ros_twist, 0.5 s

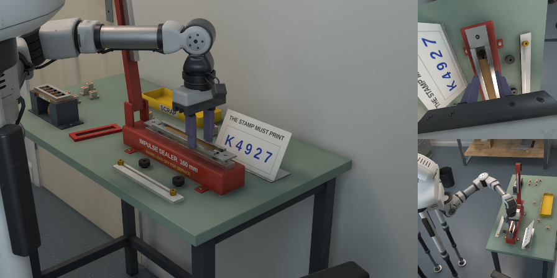R 687 -172 86, 0 -1 -100, -91 41 0, 35. Base. Camera -392 -667 609, 84 37 -40, 40 -92 -1

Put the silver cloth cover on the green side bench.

twist: {linear: {x: 0.000, y: 0.000, z: 0.018}, angular: {x: 0.00, y: 0.00, z: 0.00}}
gripper: {position: 0.027}
cmd_vel: {linear: {x: 0.000, y: 0.000}, angular: {z: 0.000}}
